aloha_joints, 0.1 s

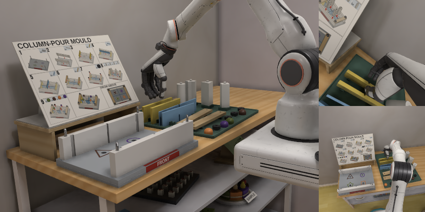R joints 20 34 86 8 39 -43, 732 -191 112, -12 0 -99, 99 -1 -12, 30, tips 21 41 176, 30 92 178, 6 92 178, -17 93 173, -39 95 156. Torso joints 572. Base. Camera -218 1007 426, 60 -77 -23, -79 -61 -4
[0.355, 0.588, 1.494, 0.140, 0.672, -0.744, 0.22, 0.021, 0.041, 0.176, 0.030, 0.092, 0.178, 0.006, 0.092, 0.178, -0.017, 0.093, 0.173, -0.039, 0.095, 0.156, 0.572, 0.000, 0.000, 0.000]

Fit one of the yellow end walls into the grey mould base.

[0.379, 0.623, 1.446, 0.196, 0.726, -0.891, 0.22, 0.021, 0.041, 0.176, 0.030, 0.092, 0.178, 0.006, 0.092, 0.178, -0.017, 0.093, 0.173, -0.039, 0.095, 0.155, 0.572, 0.000, 0.000, 0.000]
